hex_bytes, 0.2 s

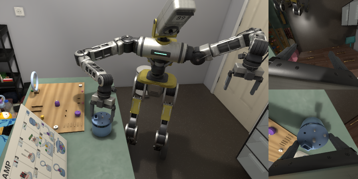R -110 702 759, -7 98 -19, 95 0 -32, 102. L 537 466 753, 0 100 0, 98 0 -22, 110. Base. Camera 798, 5 56 83, 100 -9 0

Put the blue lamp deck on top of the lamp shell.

80C7FB826800800800287800800800800800800000800800800
